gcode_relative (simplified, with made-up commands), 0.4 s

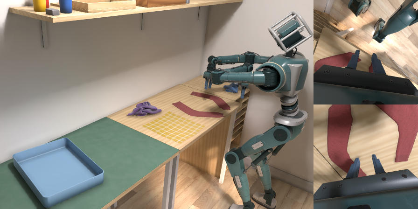R 534 58 912, 1 7 -100, 11 99 7, 36. L 273 16 911, -3 7 -100, -43 90 7, 36. Base. Camera -499 1992 1723, 56 -72 -41, -77 -64 6

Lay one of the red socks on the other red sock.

M100 (base) 58.8 62.4 1.6
